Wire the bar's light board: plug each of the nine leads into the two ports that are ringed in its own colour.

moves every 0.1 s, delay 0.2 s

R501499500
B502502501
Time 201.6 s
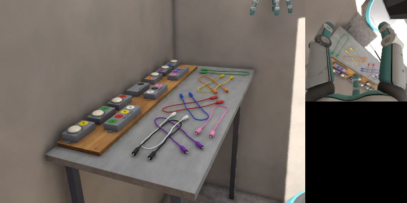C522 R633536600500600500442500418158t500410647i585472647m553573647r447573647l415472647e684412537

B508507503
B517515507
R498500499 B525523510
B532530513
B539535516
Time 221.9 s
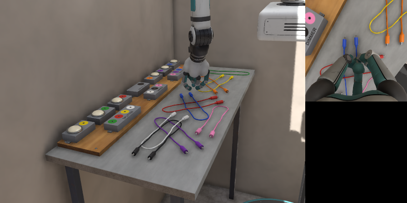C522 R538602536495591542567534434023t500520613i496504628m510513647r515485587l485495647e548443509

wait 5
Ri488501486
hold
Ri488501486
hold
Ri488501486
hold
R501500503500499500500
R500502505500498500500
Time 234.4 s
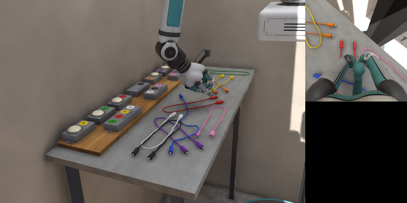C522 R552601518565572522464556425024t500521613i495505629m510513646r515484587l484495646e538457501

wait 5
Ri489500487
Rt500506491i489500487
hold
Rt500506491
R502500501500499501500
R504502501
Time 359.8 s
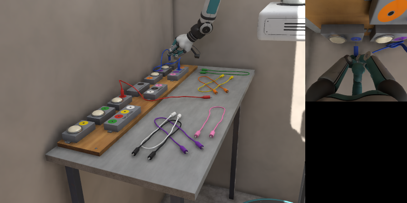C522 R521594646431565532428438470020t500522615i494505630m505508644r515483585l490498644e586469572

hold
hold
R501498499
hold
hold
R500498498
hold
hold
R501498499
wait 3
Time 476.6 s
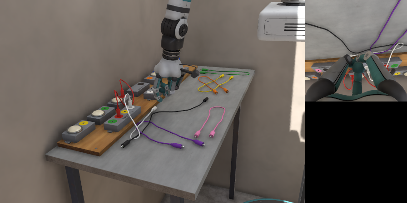C522 R507595494486598511401486495030t500520615i495504631m515522647r515484588l475492647e550438491

R486497488502506504500
R489498491501503504500
R495499496
hold
R501499500
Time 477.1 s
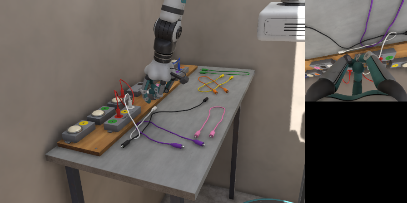C522 R498594488480597517402479505030t500520616i495504630m515522647r515484588l475492647e550439483

hold
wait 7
R499502501502498501500
R496507502503495502500
R493511502504492503500
R492513502504490504500
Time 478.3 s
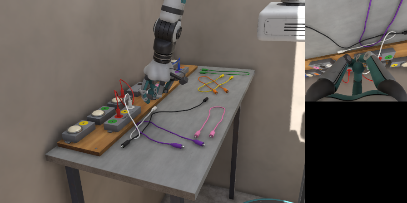C522 R498594488479596517402478504030t500520616i495504630m515522647r515484587l475492647e549440483

R491513501503489504500
R492514501502489504500
R491517502501490504500
R490521502500492504500
R491521503499495503500
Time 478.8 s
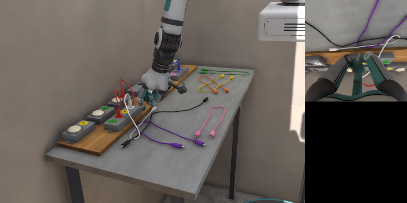C522 R493602488471594519405473486030t500520616i495504631m515522647r515484588l475492647e545446482

R494518503
R498514502
R501511501500500500500
R501507500
R501505500
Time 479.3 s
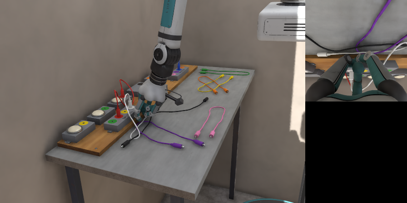C522 R488612489466593516407469479030t500520615i495504631m515522647r515484588l475492647e539456483

R503503500
R505504499
R510504496
R516503494
R520503493
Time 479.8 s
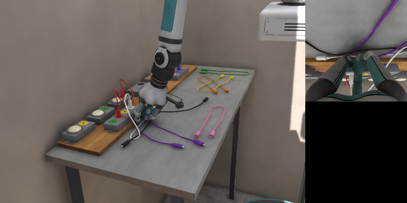C522 R489614489465592516407469479030t500520616i495504630m514523647r515484588l474493647e538458483

R520502493
R520502493
R521502493
R521502493
R521502493
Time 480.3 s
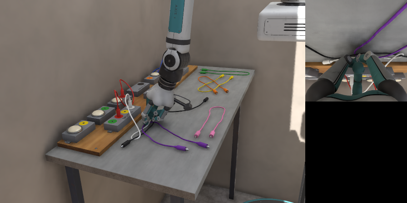C522 R496615486465592516407469479031t500520615i495504631m513524647r515484588l471497647e539457479

R520502493
R519502494
R514502496
hold
hold
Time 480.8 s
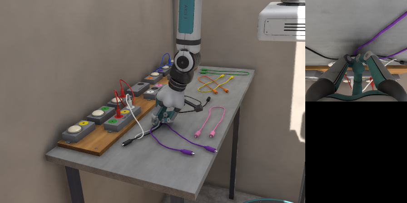C522 R504615482465592516408469478031t500520616i495504630m513524647r515484587l471497647e541456475

hold
hold
R503498501
R501494502
R498487503
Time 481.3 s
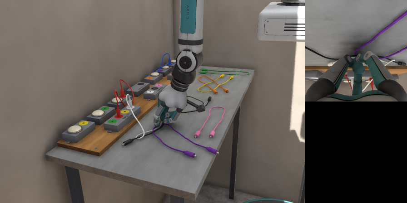C522 R505615482465592516408469479031t500520615i495504631m513524647r515484588l471498647e541456475

R496479505
R495470508
R493465512
R489466515
R487471516
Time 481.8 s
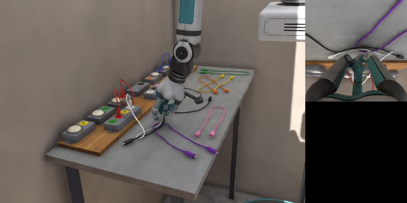C522 R503606483466593516407469479030t500520616i495504630m515522647r515484587l474492647e544448478

R491483511
R497494504
hold
R501499500
hold
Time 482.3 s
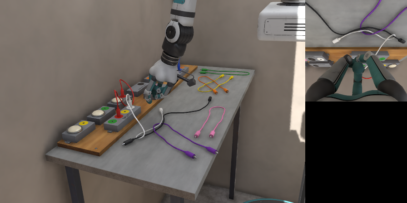C522 R498595489466593515407470479030t500521615i495504631m515522647r515484588l474492647e550439484

hold
hold
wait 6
R507487499500495500500
R513475498501489499500
R519472496502479496500
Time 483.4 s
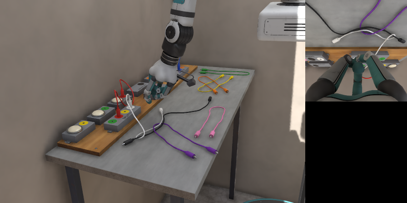C522 R498595489466593516407470479030t500520616i495504630m515522647r515484588l474492647e550439484

R522477495502472493500
R522481495502468493500
R521485495502467494500
R521487495501468494500
R521489495501469495500
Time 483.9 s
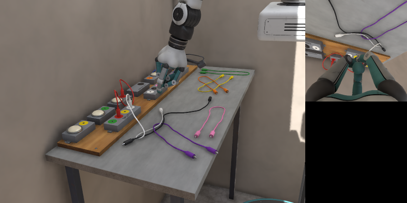C522 R507583486469595505421477443030t500521615i495504631m515522647r515484588l474492647e561427487

R521489496500469496500
R522489495499467497500
R523490494498466498500
R523491495498466499500
R522491495498469500500
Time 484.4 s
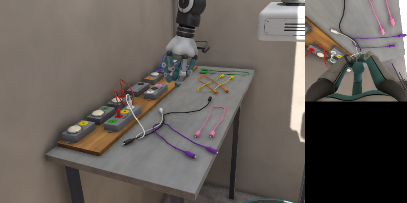C522 R518576483479597491465484408030t500520616i495504630m515522647r515484587l475492647e569421491

R520491495497473500500
R518493495497480500500
R515495496498487500500
R510496498499493500500
hold
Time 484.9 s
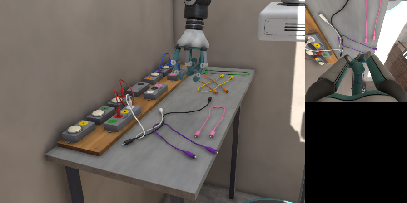C522 R528572479487597478514480403030t500521615i495504631m515522647r515484588l475492647e575417493

hold
hold
hold
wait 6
R496503503503498503500
R490507505506495507500
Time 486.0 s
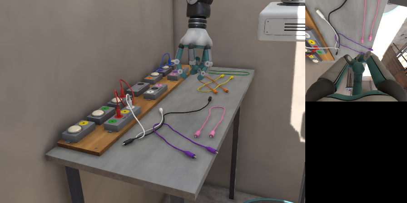C522 R531571479489596476520479404030t500520616i495504631m515522647r515484588l475492647e576417493

R488508505509493508500
R490507505511492507500i490501489
R490506505511492507500
R493505504509493505500
R496504504507495503500
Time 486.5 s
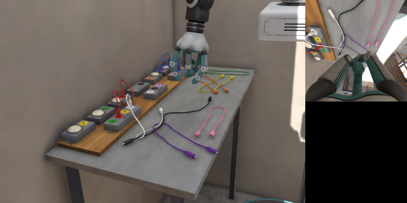C522 R525575481481597486531493405030t500521615i495504631m515522647r515484588l475492647e573418491

R497503503505497502500
R496502502504497502500
R495501501505497502500
R497501501505497502500
R499502502505497500500
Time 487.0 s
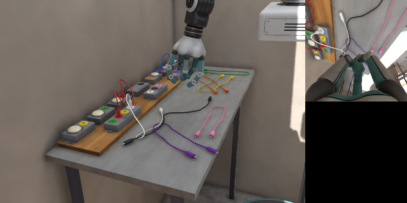C522 R522577483477597497539506408030t500520616i495504630m515522647r515484587l475492647e570420488

R499502503505497500500
R498502502505497500500
R497503502506496500500
R492506503510493499500
R488509505515491498500
